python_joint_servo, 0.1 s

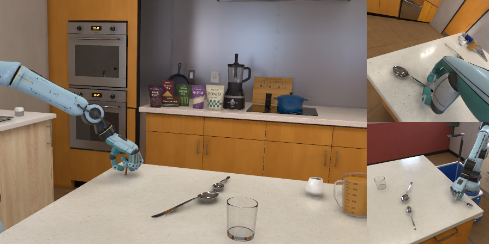R joints 56 -15 18 115 -13 25 25, 539 -433 7, 5 2 -100, 34 -94 0, 8, tips 21 37 128, 21 74 130, 8 52 88, -11 47 79, -25 47 71. Camera -852 -1038 462, 95 26 -17, 27 -96 3
arm.servo_j([0.984, -0.265, 0.321, 2.008, -0.233, 0.445, 0.435])
arm.gripper.move(0.008)
arm.move_thumb(0.021, 0.037, 0.128)
arm.move_index(0.021, 0.074, 0.130)
arm.move_middle(0.008, 0.052, 0.088)
arm.move_ring(-0.011, 0.047, 0.079)
arm.move_little(-0.025, 0.047, 0.071)

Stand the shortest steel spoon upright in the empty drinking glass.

arm.servo_j([0.983, -0.265, 0.324, 2.011, -0.239, 0.440, 0.442])
arm.move_ring(-0.012, 0.047, 0.078)
